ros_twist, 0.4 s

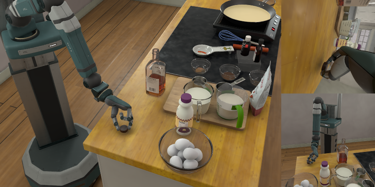R 681 244 27, 75 -27 -60, 34 94 0, 15, tips 15 26 124, 15 69 125, 6 44 65. Camera 1492 -36 937, -69 31 -65, 43 90 -3

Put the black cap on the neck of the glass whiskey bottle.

twist: {linear: {x: -0.022, y: 0.024, z: 0.203}, angular: {x: 0.00, y: 0.00, z: 0.04}}
gripper: {position: 0.001}
thumb: {thumb_x: 0.000, thumb_y: 0.000, thumb_z: 0.000}
index: {index_x: 0.000, index_y: 0.000, index_z: 0.000}
middle: {middle_x: 0.000, middle_y: 0.001, middle_z: -0.002}
